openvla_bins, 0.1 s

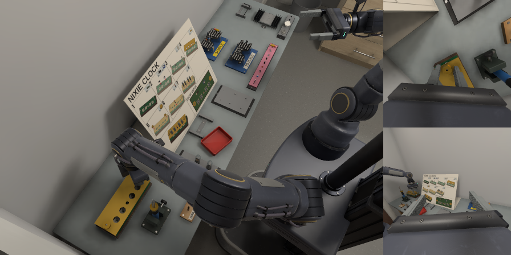R 397 -350 994, -100 6 -2, -6 -83 55, 110. L -174 160 943, -5 52 86, 47 77 -44, 33. Camera 1759, 5 -52 -86

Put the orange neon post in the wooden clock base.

128 128 128 128 128 128 255 128 125 123 128 128 128 76
